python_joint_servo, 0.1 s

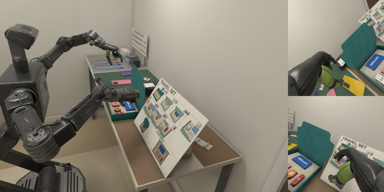R joints 93 70 -78 115 76 -41 44, 527 -206 175, 31 43 -85, 89 19 42, 56, tips 15 11 124, 23 82 126, 6 83 126, -10 40 66, -21 39 59. L joints 120 59 -91 107 83 -61 37, 530 207 247, 29 -12 -95, -90 30 -31, 38, tips 15 -10 125, 15 -83 126, 6 -43 74, -10 -40 66, -21 -39 60. Torso joints 304. Base. Camera 310 -1076 680, 28 84 -47, 96 -29 6
right.servo_j([1.626, 1.230, -1.358, 2.006, 1.335, -0.722, 0.761])
right.gripper.move(0.056)
right.move_thumb(0.015, 0.011, 0.124)
right.move_index(0.023, 0.082, 0.126)
right.move_middle(0.006, 0.083, 0.126)
right.move_ring(-0.010, 0.040, 0.066)
right.move_little(-0.021, 0.039, 0.059)
left.servo_j([2.089, 1.027, -1.592, 1.867, 1.443, -1.064, 0.641])
left.gripper.move(0.038)
left.move_thumb(0.015, -0.010, 0.125)
left.move_index(0.015, -0.083, 0.126)
left.move_middle(0.006, -0.043, 0.074)
left.move_ring(-0.010, -0.040, 0.066)
left.move_little(-0.021, -0.039, 0.060)
torso.move(0.304)
base.move(0.000, 0.000, 0.000)

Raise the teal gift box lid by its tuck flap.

right.servo_j([1.575, 1.212, -1.347, 1.970, 1.281, -0.669, 1.032])
right.move_index(0.023, 0.081, 0.126)
left.servo_j([2.175, 0.792, -1.614, 1.647, 1.470, -1.230, 0.742])
left.gripper.move(0.024)
left.move_thumb(0.015, -0.021, 0.125)
left.move_index(0.015, -0.072, 0.126)
left.move_middle(0.007, -0.044, 0.074)
left.move_ring(-0.010, -0.040, 0.065)
